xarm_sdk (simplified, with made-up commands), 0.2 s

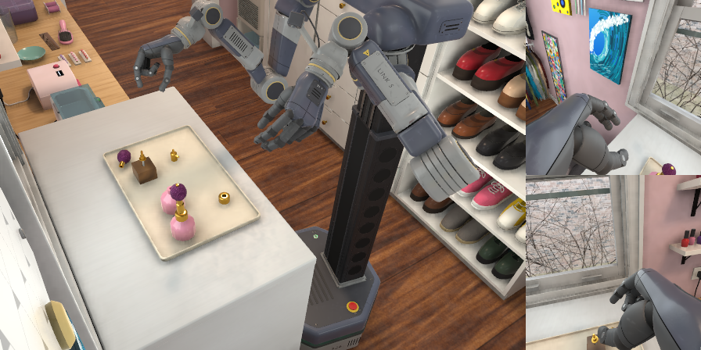R 540 -62 243, 34 64 -69, 94 -27 21, 25, tips 15 17 125, 15 71 125, 6 44 74, -10 40 66, -21 39 59. L 378 325 357, 65 -19 -74, -32 -95 -3, 37, tips 15 -20 125, 24 -72 126, 6 -73 125, -10 -40 66, -21 -39 60. Base. Camera 623 983 936, -25 -67 -70, -95 32 3
right.set_servo_cartesian([540.2, -61.8, 242.7, 163.1, -44.1, 85.7])
right.set_gripper_position(219)
right.move_thumb(15.3, 17.5, 124.6)
right.move_index(15.4, 70.6, 125.5)
right.move_middle(6.0, 43.9, 74.3)
right.move_ring(-9.7, 40.5, 65.9)
right.move_little(-21.2, 38.9, 59.5)
left.set_servo_cartesian([378.1, 325.3, 357.4, -177.3, -42.6, -20.3])
left.set_gripper_position(330)
left.move_thumb(15.3, -20.3, 124.6)
left.move_index(23.8, -72.2, 125.7)
left.move_middle(6.0, -72.9, 125.4)
left.move_ring(-9.9, -40.3, 66.5)
left.move_little(-21.1, -38.7, 60.1)
base.move(0.0, 0.0, 0.0)

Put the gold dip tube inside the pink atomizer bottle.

right.set_servo_cartesian([552.6, -56.2, 211.8, 167.6, -45.6, 85.5])
right.set_gripper_position(196)
right.move_thumb(15.3, 20.9, 124.1)
right.move_index(15.4, 65.0, 124.4)
right.move_middle(6.0, 43.9, 73.3)
right.move_ring(-9.7, 40.4, 65.7)
right.move_little(-21.2, 38.9, 58.9)
left.set_servo_cartesian([407.4, 287.3, 338.6, -178.2, -37.4, -23.0])
left.set_gripper_position(260)
left.move_thumb(15.3, -24.2, 124.1)
left.move_index(23.8, -70.6, 125.2)
left.move_middle(6.0, -70.5, 124.9)
left.move_ring(-9.9, -40.3, 65.5)
left.move_little(-20.9, -39.1, 59.4)
